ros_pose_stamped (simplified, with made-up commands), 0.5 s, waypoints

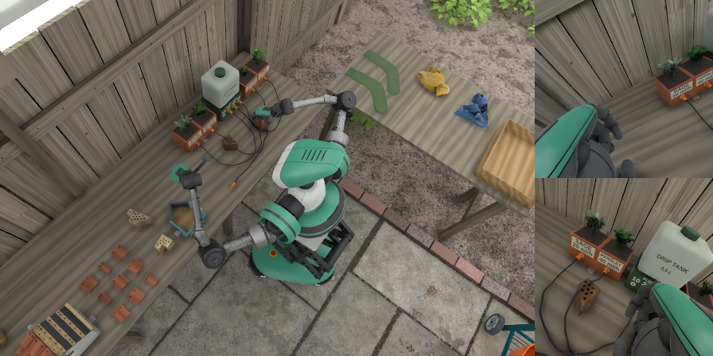R 477 -147 199, -1 23 -97, 100 4 0, 17, tips 17 24 106, 17 70 108, 6 43 75, -10 40 66, -22 39 59. L 511 302 305, -1 -23 -97, -100 0 1, 17, tips 17 -25 106, 17 -70 108, 6 -43 74, -10 -40 66, -22 -39 60. Base. Camera -59 664 1678, 20 -38 -91, -79 -61 8
right_pose: {position: {x: 0.4772, y: -0.1471, z: 0.1995}, orientation: {x: -0.689, y: -0.715, z: -0.078, w: 0.083}}
right_gripper: {position: 0.0173}
right_thumb: {thumb_x: 0.0171, thumb_y: 0.0242, thumb_z: 0.1065}
right_index: {index_x: 0.0169, index_y: 0.0697, index_z: 0.1078}
right_middle: {middle_x: 0.0065, middle_y: 0.0433, middle_z: 0.0746}
right_ring: {ring_x: -0.0099, ring_y: 0.0400, ring_z: 0.0660}
right_little: {little_x: -0.0216, little_y: 0.0391, little_z: 0.0593}
left_pose: {position: {x: 0.5107, y: 0.3019, z: 0.3054}, orientation: {x: 0.704, y: -0.700, z: 0.078, w: 0.086}}
left_gripper: {position: 0.0169}
left_thumb: {thumb_x: 0.0171, thumb_y: -0.0246, thumb_z: 0.1064}
left_index: {index_x: 0.0171, index_y: -0.0695, index_z: 0.1079}
left_middle: {middle_x: 0.0065, middle_y: -0.0433, middle_z: 0.0739}
left_ring: {ring_x: -0.0097, ring_y: -0.0399, ring_z: 0.0660}
left_little: {little_x: -0.0216, little_y: -0.0390, little_z: 0.0597}
base: {forward: 0.0000, left: 0.0000, turn_left: 0.000}

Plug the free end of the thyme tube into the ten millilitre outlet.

right_pose: {position: {x: 0.4405, y: 0.0059, z: 0.0873}, orientation: {x: -0.674, y: -0.729, z: -0.078, w: 0.089}}
right_gripper: {position: 0.0177}
right_thumb: {thumb_x: 0.0167, thumb_y: 0.0243, thumb_z: 0.1060}
right_index: {index_x: 0.0167, index_y: 0.0696, index_z: 0.1078}
right_middle: {middle_x: 0.0065, middle_y: 0.0433, middle_z: 0.0747}
right_ring: {ring_x: -0.0099, ring_y: 0.0403, ring_z: 0.0652}
right_little: {little_x: -0.0214, little_y: 0.0391, little_z: 0.0594}
left_pose: {position: {x: 0.5109, y: 0.3019, z: 0.3052}, orientation: {x: 0.704, y: -0.700, z: 0.078, w: 0.086}}
left_thumb: {thumb_x: 0.0171, thumb_y: -0.0239, thumb_z: 0.1064}
left_index: {index_x: 0.0172, index_y: -0.0703, index_z: 0.1081}
left_middle: {middle_x: 0.0065, middle_y: -0.0434, middle_z: 0.0740}
left_little: {little_x: -0.0212, little_y: -0.0396, little_z: 0.0598}
base: {forward: -0.0001, left: -0.0001, turn_left: 0.000}
